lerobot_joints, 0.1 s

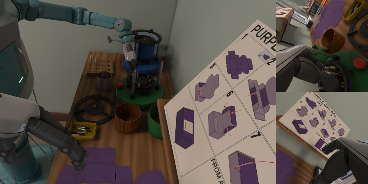R joints 105 77 -64 106 -105 74 -151, 523 -408 445, 29 0 -96, 96 0 29, 96, tips 15 -12 123, 21 106 124, 4 106 125. L joints 68 52 -58 85 89 -59 -54, 584 277 169, 28 9 -96, -32 95 -1, 0, tips 15 -39 125, 16 -56 126, 6 -45 64. Torso joints 305. Base. Camera 654 -555 710, -3 78 -63, 99 12 10
{"right_j1.pos": 105.2, "right_j2.pos": 77.0, "right_j3.pos": -63.8, "right_j4.pos": 106.4, "right_j5.pos": -104.8, "right_j6.pos": 74.5, "right_j7.pos": -150.9, "right_grip.pos": 100, "right_thumb_x.pos": 15.0, "right_thumb_y.pos": -12.0, "right_thumb_z.pos": 123.1, "right_index_x.pos": 21.2, "right_index_y.pos": 105.6, "right_index_z.pos": 124.3, "right_middle_x.pos": 4.1, "right_middle_y.pos": 106.3, "right_middle_z.pos": 125.3, "left_j1.pos": 67.9, "left_j2.pos": 52.5, "left_j3.pos": -57.8, "left_j4.pos": 85.5, "left_j5.pos": 89.2, "left_j6.pos": -59.2, "left_j7.pos": -54.0, "left_grip.pos": 0, "left_thumb_x.pos": 14.9, "left_thumb_y.pos": -38.9, "left_thumb_z.pos": 124.9, "left_index_x.pos": 15.9, "left_index_y.pos": -56.1, "left_index_z.pos": 126.0, "left_middle_x.pos": 6.4, "left_middle_y.pos": -44.7, "left_middle_z.pos": 64.5, "t1.pos": 305.0, "forward.pos": 0.0, "left.pos": 0.0, "turn_left.pos": 0.0}

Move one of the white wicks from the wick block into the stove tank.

{"right_j1.pos": 105.2, "right_j2.pos": 77.0, "right_j3.pos": -63.8, "right_j4.pos": 106.4, "right_j5.pos": -104.8, "right_j6.pos": 74.5, "right_j7.pos": -150.9, "right_grip.pos": 100, "right_thumb_x.pos": 15.0, "right_thumb_y.pos": -12.0, "right_thumb_z.pos": 123.1, "right_index_x.pos": 21.2, "right_index_y.pos": 105.6, "right_index_z.pos": 124.3, "right_middle_x.pos": 4.0, "right_middle_y.pos": 106.3, "right_middle_z.pos": 125.3, "left_j1.pos": 66.4, "left_j2.pos": 52.1, "left_j3.pos": -58.0, "left_j4.pos": 85.0, "left_j5.pos": 88.7, "left_j6.pos": -57.7, "left_j7.pos": -54.8, "left_grip.pos": 0, "left_thumb_x.pos": 16.1, "left_thumb_y.pos": -48.0, "left_thumb_z.pos": 122.0, "left_index_x.pos": 17.1, "left_index_y.pos": -47.3, "left_index_z.pos": 123.0, "left_middle_x.pos": 6.4, "left_middle_y.pos": -44.1, "left_middle_z.pos": 65.0, "t1.pos": 305.0, "forward.pos": -0.1, "left.pos": 0.1, "turn_left.pos": 0.0}
